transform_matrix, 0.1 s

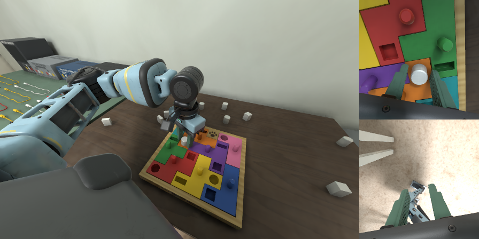R 169 -505 110, 1 1 -100, -79 -62 -1, 33. L 444 217 43, 0 0 -100, 15 99 0, 37. Base. Head 40 40. Camera 221 55 375, 58 49 -65, 64 -77 0
right matrix: 0.619 -0.786 0.006 0.169 -0.786 -0.619 0.012 -0.505 -0.006 -0.012 -1.000 0.110; gripper: 0.033
left matrix: -0.988 0.153 0.000 0.444 0.153 0.988 -0.002 0.217 -0.001 -0.002 -1.000 0.043; gripper: 0.037
base: 0.000 0.000 0.000
head: 0.700 0.706

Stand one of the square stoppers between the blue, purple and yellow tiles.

left matrix: -0.988 0.153 0.000 0.444 0.153 0.988 -0.003 0.217 -0.001 -0.003 -1.000 0.055
